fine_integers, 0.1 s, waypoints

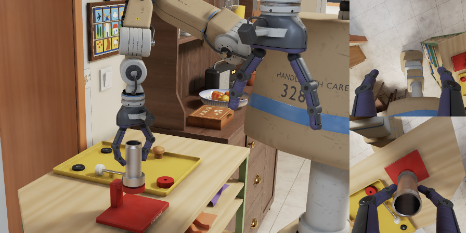R 251 -433 167, 0 0 -100, 98 -18 0, 44, tips 0 -31 146, 0 30 146. L 404 68 433, 0 0 -100, 0 -100 0, 126, tips 0 75 146, 0 -74 147. Base. Camera 1030 451 633, -70 -66 -28, -69 72 2
25093,-43306,16735,24090,20136,69,4428,0,-3110,14585,0,2978,14609,40422,6816,43342,-31385,12,51,12610,0,7456,14602,0,-7407,14654,0,0,0

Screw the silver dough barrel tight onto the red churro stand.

25116,-43309,16727,15208,27465,24,5239,0,-3581,14587,0,3402,14612,40389,6785,43356,-31395,7,28,12610,0,7456,14602,0,-7407,14654,-11,-15,-8
